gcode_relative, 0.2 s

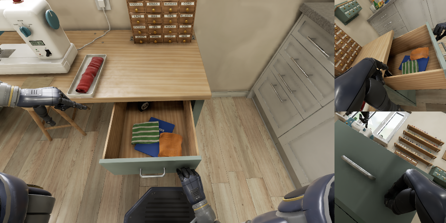R 256 -49 77, 76 33 -56, 51 22 83, 0, tips 14 37 124, 19 47 124, 7 43 68, -10 41 61, -21 40 55. L 390 350 309, 3 -18 -98, -46 87 -17, 71, tips 15 12 123, 15 -106 124, 7 -44 74, -10 -40 66, -21 -39 60. Base. Head 0 55. Camera 102 2 744, 57 0 -82, 0 -100 0

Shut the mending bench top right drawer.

T1 G91 G1 X5.0 Y-0.4 Z-0.1 A0.2 B0.0 C-0.2 S0.0
T2 G91 G1 X0.0 Y0.0 Z0.0 A0.0 B0.0 C0.0 S71.5
